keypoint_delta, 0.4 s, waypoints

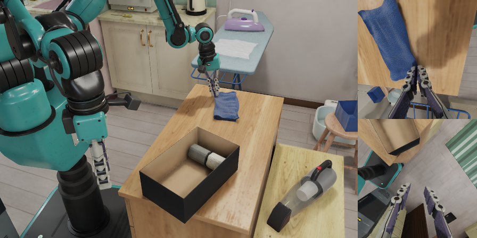R -170 458 477, 0 100 0, 22 0 -97, 39. L 125 687 1177, 19 98 -4, -96 19 20, 3. Camera 715, -2 57 82, 100 4 0

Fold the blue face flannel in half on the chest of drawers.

R500500500 L496482501481504503517497498
